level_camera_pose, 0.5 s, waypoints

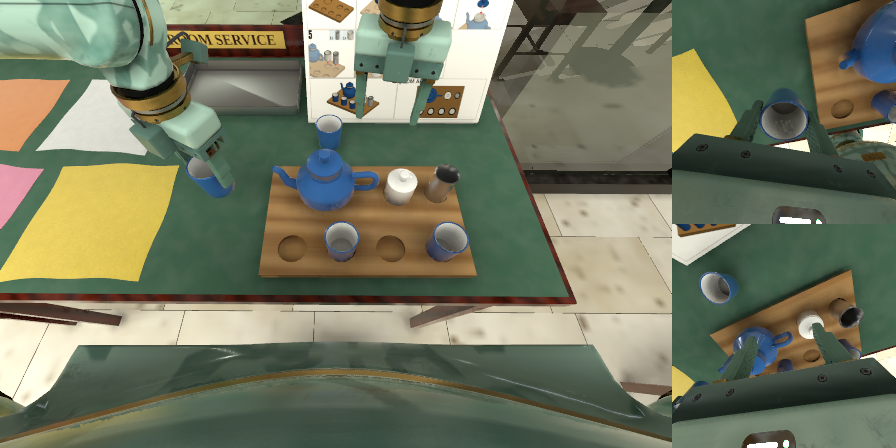R 83 282 346, 0 100 -1, 98 -1 -19, 76. L -199 318 256, -1 100 0, 88 1 -48, 57. Base. Head 0 63. Camera 1270, 0 89 45, 100 0 0
R521571337500600499598499481076 L450579314499600500588501452057 B500500500 E500500

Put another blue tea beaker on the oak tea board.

R498576359500600500600500491077 L477583294500600501585501448052
